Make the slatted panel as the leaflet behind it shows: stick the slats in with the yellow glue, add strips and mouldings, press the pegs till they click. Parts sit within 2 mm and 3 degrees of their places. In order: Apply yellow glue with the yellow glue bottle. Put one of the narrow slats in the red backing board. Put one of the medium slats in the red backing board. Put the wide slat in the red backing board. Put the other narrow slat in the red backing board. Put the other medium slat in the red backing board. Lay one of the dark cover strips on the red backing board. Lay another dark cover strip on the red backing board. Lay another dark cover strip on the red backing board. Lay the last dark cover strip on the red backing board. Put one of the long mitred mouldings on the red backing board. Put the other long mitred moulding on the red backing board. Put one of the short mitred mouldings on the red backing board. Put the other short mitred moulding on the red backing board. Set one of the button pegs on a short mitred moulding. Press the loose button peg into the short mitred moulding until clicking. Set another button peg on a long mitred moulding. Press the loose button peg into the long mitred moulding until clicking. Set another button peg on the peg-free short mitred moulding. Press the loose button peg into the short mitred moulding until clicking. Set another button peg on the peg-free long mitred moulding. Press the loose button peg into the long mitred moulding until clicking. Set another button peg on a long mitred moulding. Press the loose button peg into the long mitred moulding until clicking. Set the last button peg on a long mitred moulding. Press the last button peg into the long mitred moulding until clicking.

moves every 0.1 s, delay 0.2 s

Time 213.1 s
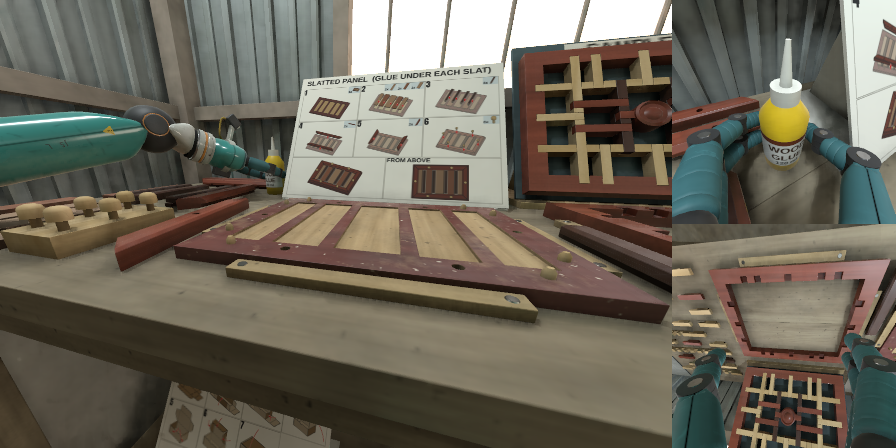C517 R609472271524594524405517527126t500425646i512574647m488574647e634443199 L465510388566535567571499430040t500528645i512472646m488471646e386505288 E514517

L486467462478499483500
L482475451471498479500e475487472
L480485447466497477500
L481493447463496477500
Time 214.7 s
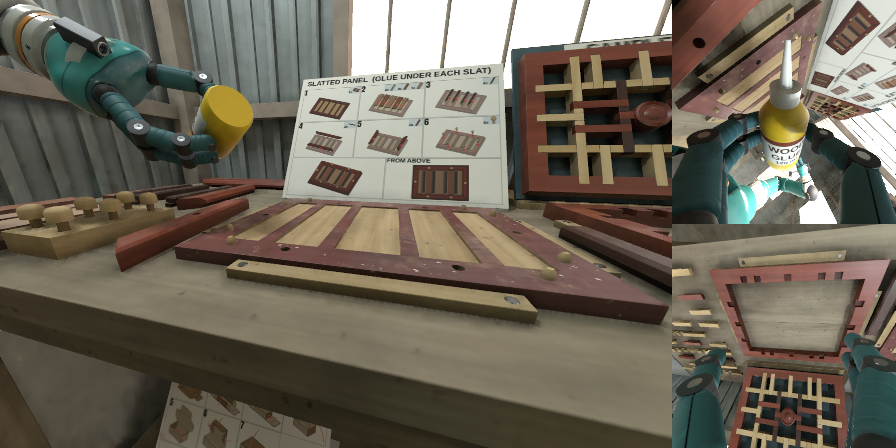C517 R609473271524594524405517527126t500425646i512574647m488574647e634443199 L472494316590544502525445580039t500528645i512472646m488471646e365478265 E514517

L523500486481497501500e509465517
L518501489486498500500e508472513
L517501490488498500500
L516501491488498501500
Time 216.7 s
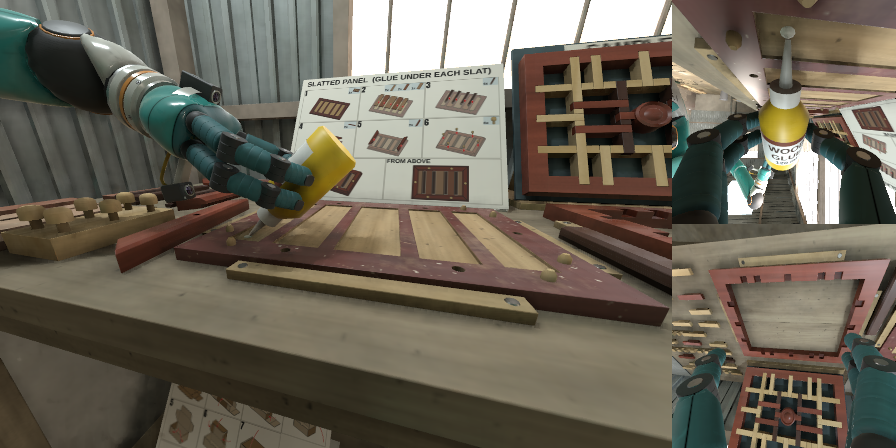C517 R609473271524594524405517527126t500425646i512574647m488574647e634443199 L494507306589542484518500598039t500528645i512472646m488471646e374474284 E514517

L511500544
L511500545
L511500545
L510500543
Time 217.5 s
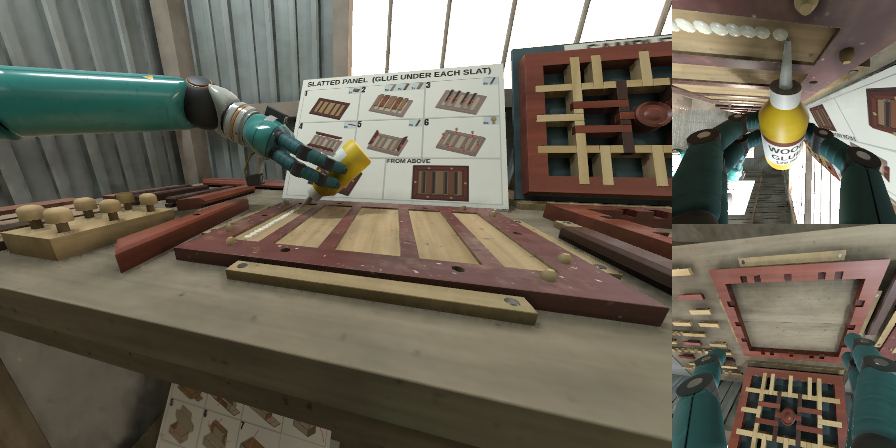C517 R609473271524594524405517527126t500425646i512574647m488574647e634443198 L504506339589543483519500598039t500528645i512472646m488471646e393488302 E514517

L527497494
L524506492
L516512489
L504510478
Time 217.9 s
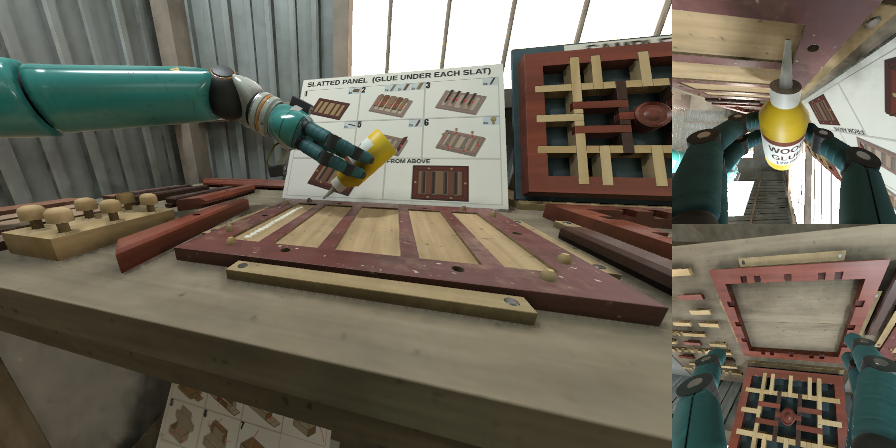C517 R609473271524594524405517527126t500425646i512574647m488574647e634443199 L514505337589543483519500598039t500528645i512472646m488471646e399488307 E514517

L495503467
L490499459
L488499456
L488500454
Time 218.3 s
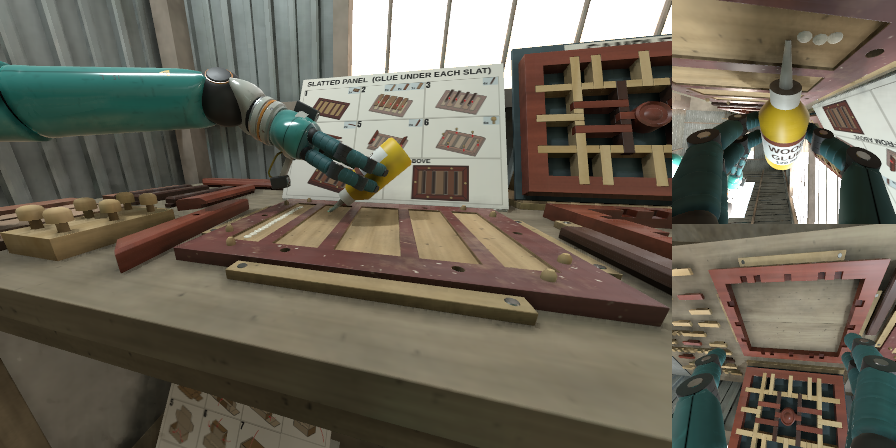C517 R609473271524594524405517527126t500425646i512574647m488574647e634443198 L513507324589543484518500598039t500528645i512472646m488471646e393487303 E514517

L489500455
L490500458
L492498462
L501492474
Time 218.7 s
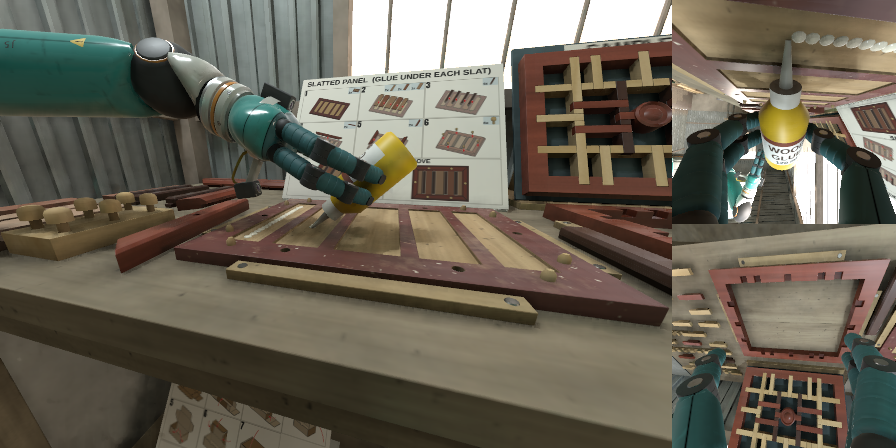C517 R609473271524594524405517527126t500425646i512574647m488574647e634443198 L508507305589542484518500598039t500528645i512472646m488471646e384480295 E514517

L513487485500500500500
L526490490
L533497492
L531506495e528511525
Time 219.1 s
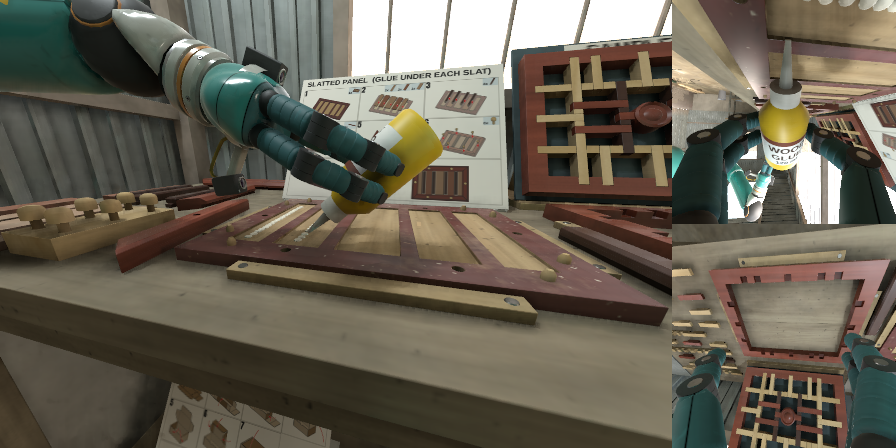C517 R609473271524594524405517527126t500425646i512574647m488574647e634443199 L513503297589543484518500598039t500528645i512472646m488471646e386477298 E514517

L523512501
L515509516
L511503531
L510500541
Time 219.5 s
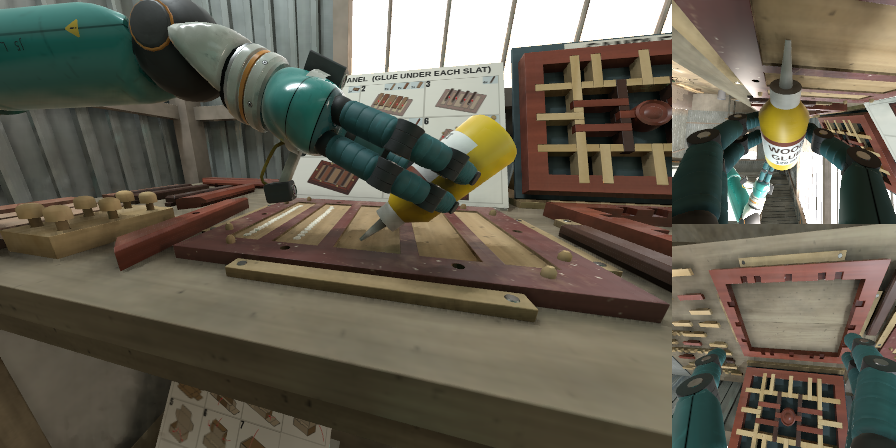C517 R609472271524594524405517527126t500425646i512574647m488574647e634443199 L524506298589543483518500598039t500528645i512472646m488471646e396482306 E514517

L511500544
L511500545
L511500545
L510500543
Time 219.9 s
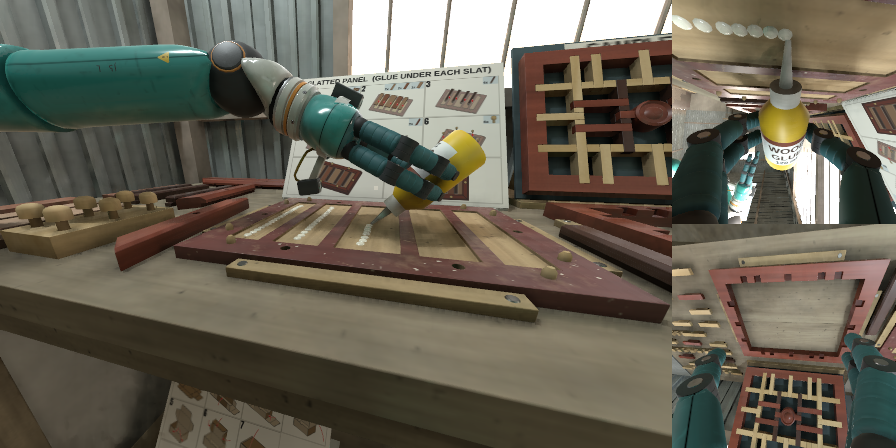C517 R609472271524594524405517527126t500425646i512574647m488574647e634443199 L528506316589543483519500598039t500528645i512472646m488471646e403486310 E514517

L511498537
L515492521
L522485506
L531485496
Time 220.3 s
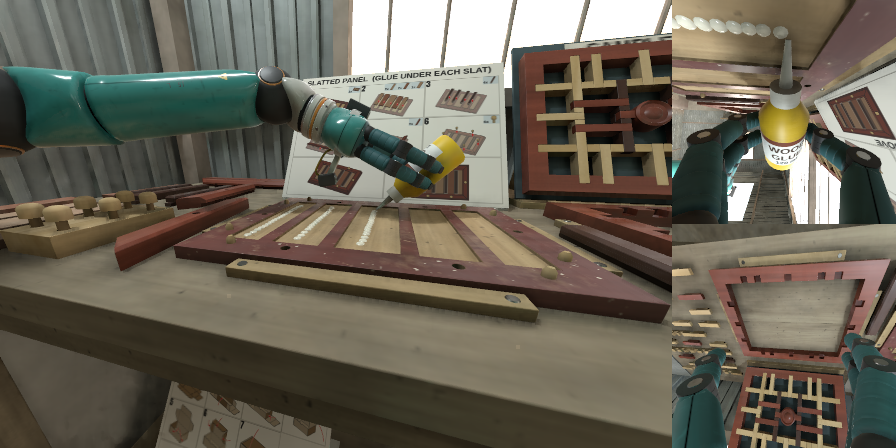C517 R609472271524594524405517527126t500425646i512574647m488574647e634443199 L534505331589543483519500598039t500528645i512472646m488471646e412489314 E514517

L536489492
L528494493
L516498496
L506500498
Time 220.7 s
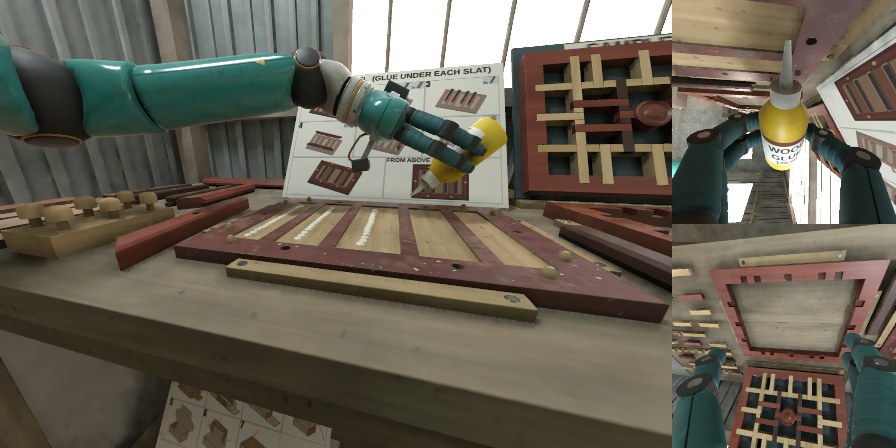C517 R609472271524594524405517527126t500425646i512574647m488574647e634443199 L547501329589543483519500598039t500528645i512472646m488471646e423486318 E514517

L502499499500500499500
hold
L500500500
hold
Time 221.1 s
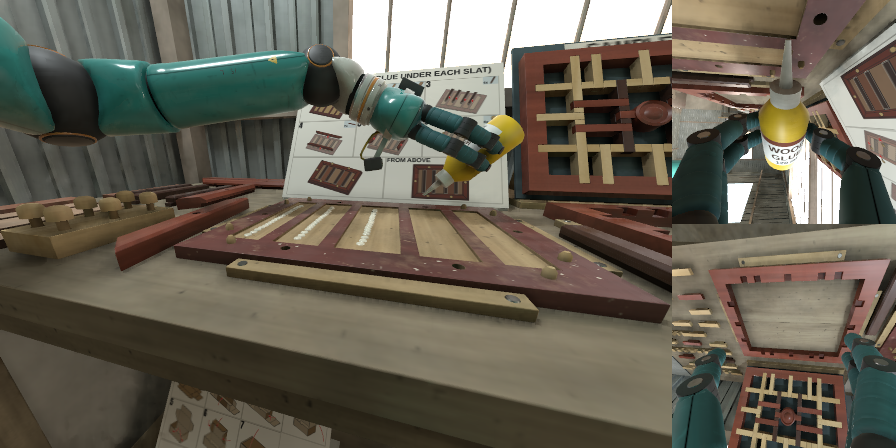C517 R609472271524594524405517527126t500425646i512574647m488574647e634443199 L549501328589542483518500598039t500528645i512472646m488471646e425486319 E514517

hold
L501508499
L502516497
L501516496
L499510493
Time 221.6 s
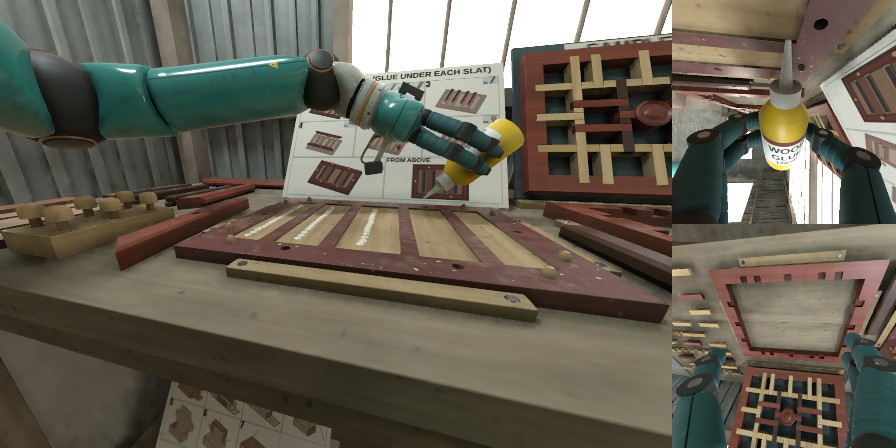C517 R609472271524594524405517527126t500425646i512574647m488574647e634443199 L549504328589542483518500598039t500528645i512472646m488471646e425488318 E514517

L495505482
L491501469
L489499460
L488499456
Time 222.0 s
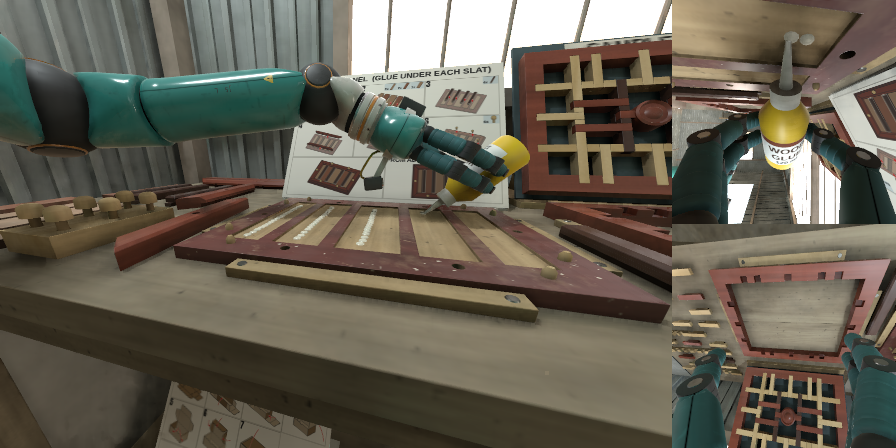C517 R609472271524594524405517527126t500425646i512574647m488574647e634443199 L547507320589542483518500598039t500528645i512472646m488471646e421488317 E514517

L488499455e486489497
L489499455
L489499457
L491499462
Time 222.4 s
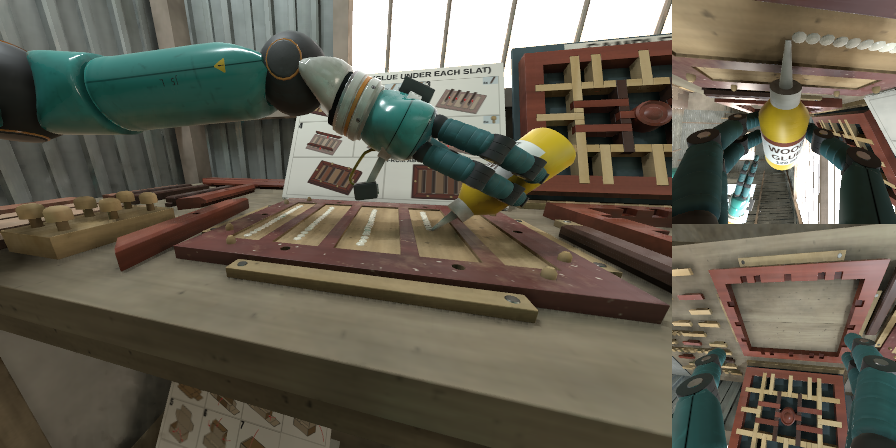C517 R609472271524594524405517527126t500425646i512574647m488574647e634443199 L542506301589542484518499598039t500528645i512472646m488471646e415485316 E514517

L501492474
L511487485
L521489491e526501509
L527497493e533507508
